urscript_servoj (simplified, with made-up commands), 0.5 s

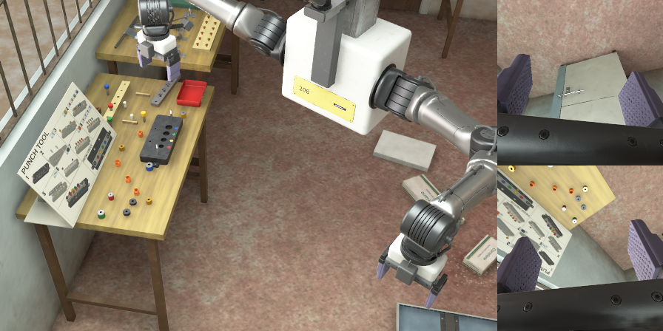R joints 144 66 -121 118 -63 98 -133, 391 -346 454, 0 1 -100, -1 100 1, 94. L joints 123 53 -118 63 108 -98 6, 577 511 436, 0 0 -100, 0 100 0, 94. Torso joints 366. Base. Camera 1327 685 1428, -57 -44 -70, -62 78 2
right: servoj([2.5211, 1.1539, -2.1078, 2.0557, -1.0944, 1.7118, -2.3187])
right: rq_move(0)
left: servoj([2.1533, 0.9248, -2.0679, 1.1000, 1.8795, -1.7104, 0.1111])
left: rq_move(0)
set_torso([0.366])
set_base([0.000, 0.000, 0.0000])

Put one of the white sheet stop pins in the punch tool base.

right: servoj([2.3531, 1.1489, -1.9600, 2.0401, -1.1359, 1.7066, -2.3079])
set_base([0.000, 0.000, 0.0002])
